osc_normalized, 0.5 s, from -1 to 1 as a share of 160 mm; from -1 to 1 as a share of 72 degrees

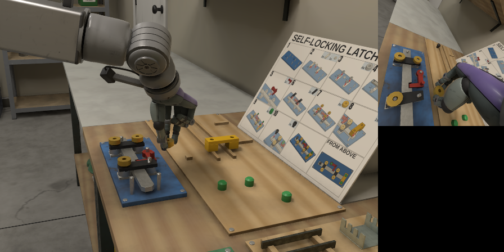R 397 581 75, 1 0 -100, -42 91 0, 19, tips 14 29 122, 24 63 123, 6 63 123, -8 28 65, -17 31 57. Base. Camera 919 89 376, -64 68 -35, 72 69 3

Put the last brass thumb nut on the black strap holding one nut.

[-0.096, -0.162, -0.078, 0.002, 0.001, 0.139, 0.91, 0.000, 0.000, 0.000, 0.000, 0.000, 0.000, 0.000, 0.000, 0.000, 0.000, 0.000, 0.000, 0.000, 0.000, 0.000, 0.000, 0.000, 0.000]
